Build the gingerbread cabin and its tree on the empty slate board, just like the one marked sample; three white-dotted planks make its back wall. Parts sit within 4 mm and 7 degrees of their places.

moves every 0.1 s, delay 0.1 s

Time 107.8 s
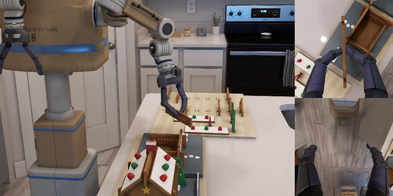C518 R389579578500600500599500485126t500426646i500574647e345499609 L521616565519588457408502461002t500510645i500491646e471519578

L458504459499532500500
L463506467499527501500
L473507477499520501500
L482508486499513500500
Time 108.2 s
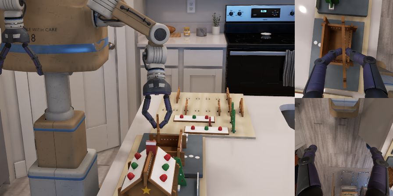C518 R389579578500600500599500485126t500426646i500574647e345499609 L504620547499589454400501505002t500510645i500491646e464522577

L490505494499507500500e501505499
hold
L499499501
hold
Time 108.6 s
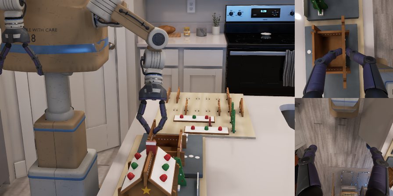C518 R389579578500600500599500485126t500426646i500574647e345499609 L500622544494588453401501515002t500510645i500491646e464524577

L500498502
L500499502
L499502503
L499504503
L500505503499500499500
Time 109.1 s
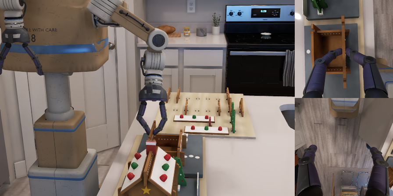C518 R389579578500600500599500485126t500426646i500574647e345499609 L500623544494588453401501514002t500510645i500491646e464525577

L499505502
L499504502
L499504501
L499504501
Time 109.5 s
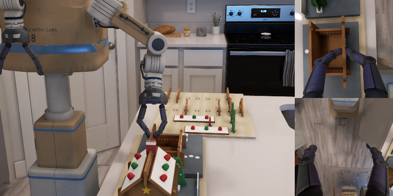C518 R389579578500600500599500485126t500426646i500574647e345499609 L501626544495588453401502514002t500510645i500491646e464527576

L499504502
L499504502
L499504502
L500504502
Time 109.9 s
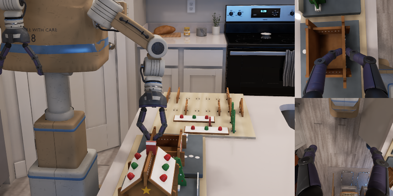C518 R389579578500600500599500485126t500426646i500574647e345499609 L500629544495588453401502514002t500510645i500491646e464530576

L500503501
hold
hold
hold
Lt500496499i500506498
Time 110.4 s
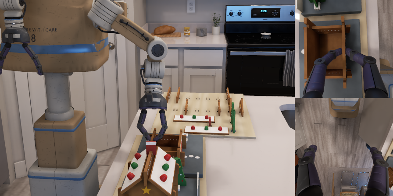C518 R389579578500600500599500485126t500426646i500574647e345499609 L501630544495588452401502514002t500510645i500491646e465531576

Lt500501500i500501500
Lt500502500i500498500
Lt500504500i500496500
Lt500507500i500491500
Lt500507500
Lt500504500
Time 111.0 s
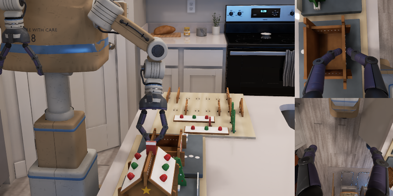C518 R389579578500600500599500485126t500426646i500574647e345499609 L501631544495588453401502514011t500515646i500487646e465531576

Li500498500
L499493502
L499486502
L503482503500497500500
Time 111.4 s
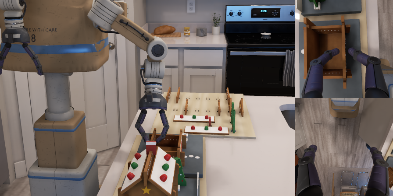C518 R389579578500600500599500485126t500426646i500574647e345499609 L501630544495588453401502514021t500519646i500482646e464531576

L512482505501493501500
L523484509501487503500e515487501
L535486514501480504500e521487501
L543487520502474505500e525488502
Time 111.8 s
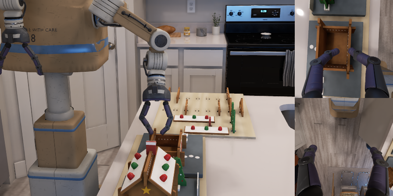C518 R389579578500600500599500485126t500426646i500574647e345499609 L504624546498588453400501507021t500519646i500482646e467525577

L547488525502470506500
L548489531502468506500
L546491535501467506500
L543493538501466506500
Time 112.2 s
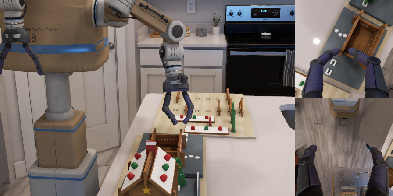C518 R389579578500600500599500485126t500426646i500574647e344499609 L527618558510590457409492460021t500519646i500482646e479520578

L540495541501466507500
L536497544501466507500
L532498547501466507500e528497510
L528499548501467506500e527497511
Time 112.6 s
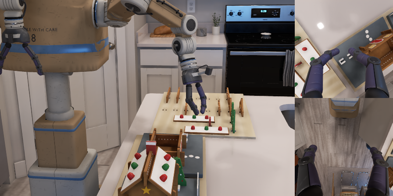C518 R389579578500600500599500485126t500426646i500574647e344499609 L543617573520592465437484424021t500519646i500482646e492518582

L523501549501468506500
L519503551501467506500
L515504553501466507500
L510505553501466506500
